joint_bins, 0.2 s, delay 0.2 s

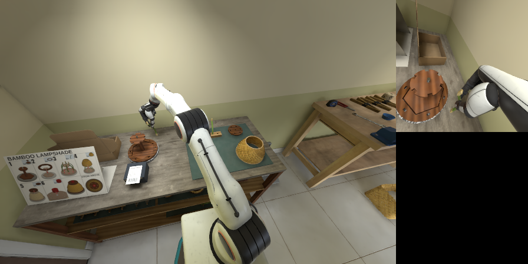R joints -18 53 52 7 61 -53, 778 336 190, -14 -1 -99, 68 73 -10, 0, tips 21 52 177, 23 81 178, 10 64 89, -14 60 79, -31 60 72. Torso joints 573. Base. Camera 23 142 822, 69 -14 -71, -19 -98 0

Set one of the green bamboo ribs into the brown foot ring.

126 130 133 142 123 109 0 128 128 128 128 128 128 128 128 128 128 128 128 128 128 128 128 128 128 128
